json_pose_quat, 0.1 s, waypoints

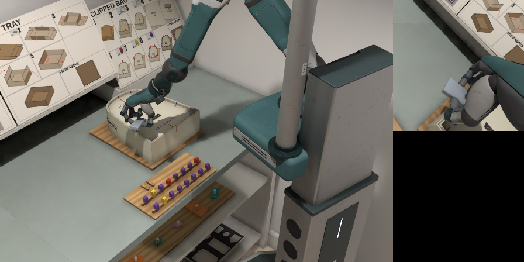R 392 360 962, -9 12 -99, 84 55 -1, 14, tips 17 26 107, 17 66 108, 6 44 65. Base. Camera -830 993 1979, 65 -46 -60, -57 -82 1
{"arm": {"position": [0.392, 0.360, 0.962], "rotation": [0.069, -0.475, -0.877, -0.029], "gripper": 0.014, "thumb": [0.017, 0.026, 0.107], "index": [0.017, 0.066, 0.108], "middle": [0.006, 0.044, 0.065]}, "base": [0.000, 0.000, 0.000]}

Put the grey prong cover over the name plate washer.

{"arm": {"position": [0.454, 0.288, 0.942], "rotation": [0.067, -0.558, -0.826, -0.036], "gripper": 0.000, "thumb": [0.017, 0.028, 0.105], "index": [0.018, 0.062, 0.107]}, "base": [-0.001, 0.000, 0.000]}
